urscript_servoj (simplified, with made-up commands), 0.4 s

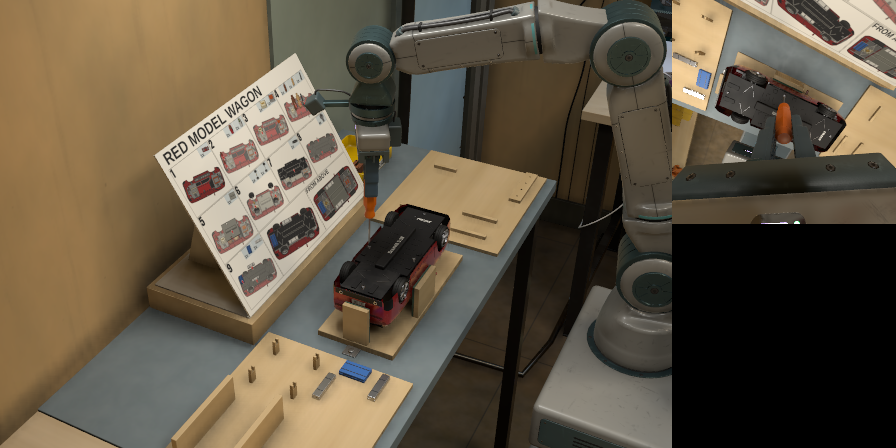R joints -11 10 7 92 -1 77 -12, 495 136 225, 1 0 -100, 51 -86 0, 17. Torso joints 370. Camera -48 1219 983, 40 -72 -57, -88 -48 -2
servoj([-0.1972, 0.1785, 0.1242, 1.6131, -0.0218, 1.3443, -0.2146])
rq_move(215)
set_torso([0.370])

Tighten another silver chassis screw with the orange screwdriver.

servoj([-0.1126, 0.1842, 0.2220, 1.6103, -0.0435, 1.3455, -1.1840])
rq_move(255)
